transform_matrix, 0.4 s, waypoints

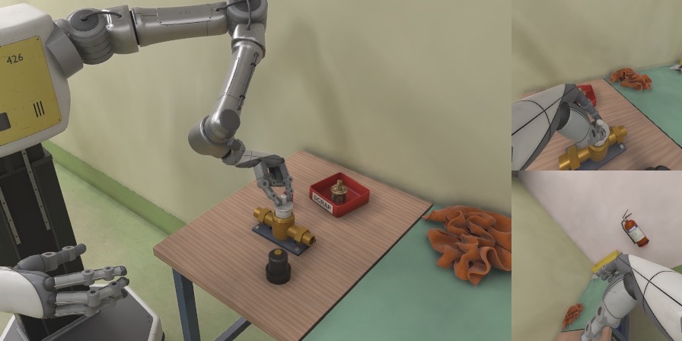R 678 -86 1129, -2 98 -18, 99 4 11, 104, tips 9 -10 133, 25 112 135, 7 113 135, -11 113 131. L 559 422 917, 59 -5 -81, -7 -100 1, 3, tips 16 -38 134, 20 -66 136, 7 -48 67, -11 -47 60. Base. Camera 1276 -284 1665, -63 55 -55, 67 74 -3
right matrix: -0.115 0.993 -0.017 0.678 0.180 0.038 0.983 -0.086 0.977 0.110 -0.183 1.129; gripper: 0.104; thumb: 0.009 -0.010 0.133; index: 0.025 0.112 0.135; middle: 0.007 0.113 0.135; ring: -0.011 0.113 0.131
left matrix: 0.803 -0.070 0.591 0.559 -0.053 -0.998 -0.046 0.422 0.593 0.006 -0.805 0.917; gripper: 0.003; thumb: 0.016 -0.038 0.134; index: 0.020 -0.066 0.136; middle: 0.007 -0.048 0.067; ring: -0.011 -0.047 0.060
base: 0.000 0.000 0.000

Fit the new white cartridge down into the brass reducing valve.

right matrix: -0.117 0.993 -0.017 0.677 0.179 0.038 0.983 -0.086 0.977 0.112 -0.182 1.130
left matrix: 0.804 -0.070 0.591 0.558 -0.053 -0.998 -0.046 0.422 0.593 0.006 -0.805 0.918; gripper: 0.008; thumb: 0.016 -0.035 0.134; index: 0.018 -0.068 0.136; middle: 0.007 -0.047 0.073; ring: -0.011 -0.045 0.065
